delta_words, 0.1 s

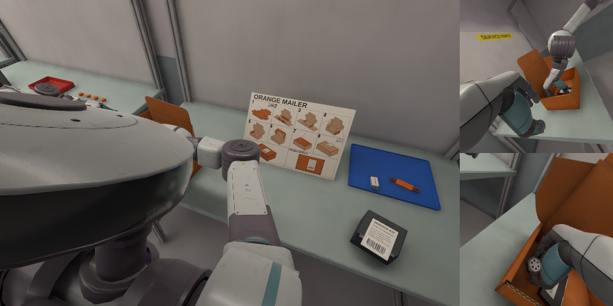R -370 749 730, 0 100 0, 44 0 90, 35, tips 21 28 153, 29 84 155, 6 81 154. L -558 607 792, 42 91 2, -91 42 -4, 44, tips 21 -25 153, 30 -90 154, 6 -90 154. Base. Camera 772, -2 71 71, 100 3 0

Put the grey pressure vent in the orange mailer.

R right 0 open 1t500499500i500501500m500501500 L right 0 close 1t500500500 B500500500
